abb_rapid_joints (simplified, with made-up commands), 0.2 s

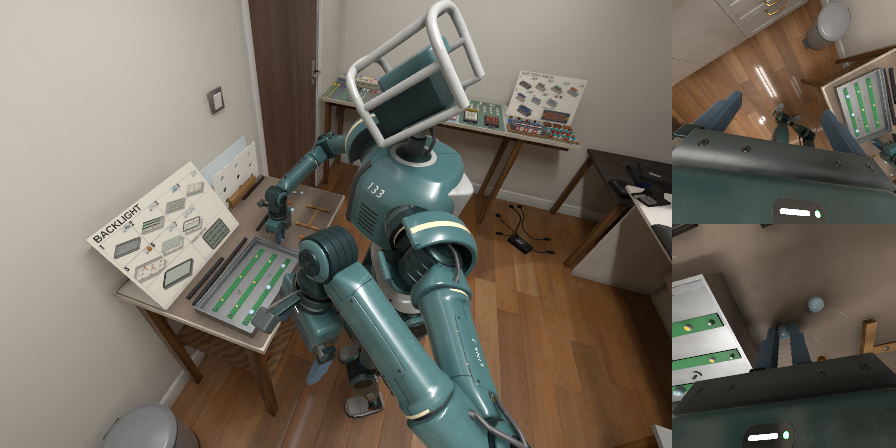R joints 31 57 -61 111 55 -79 78, 355 -271 13, 0 0 -100, -49 -87 0, 17. L joints 110 84 -75 136 -76 109 -104, 303 330 385, 22 9 -97, 38 -92 0, 110. Torso joints 489. Base. Camera 297 562 884, -13 -71 -69, -99 13 5
T_ROB_R: MoveAbsJ [30.6,57.2,-60.9,110.6,54.5,-78.7,78.2], v10, fine, tool0;
T_ROB_R: g_MoveTo 16.5;
T_ROB_L: MoveAbsJ [110.3,83.8,-75.0,136.1,-76.0,109.3,-104.3], v10, fine, tool0;
T_ROB_L: g_MoveTo 110.0;
Set_torso [488.8];
Set_base [0.0,0.0,0.0];

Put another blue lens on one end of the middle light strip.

T_ROB_R: MoveAbsJ [31.3,58.1,-60.1,112.4,55.7,-80.3,78.6], v80, fine, tool0;
T_ROB_R: g_MoveTo 13.5;
T_ROB_L: MoveAbsJ [110.3,83.8,-75.0,136.2,-76.0,109.3,-104.2], v10, fine, tool0;
Set_base [-0.1,0.1,0.0];
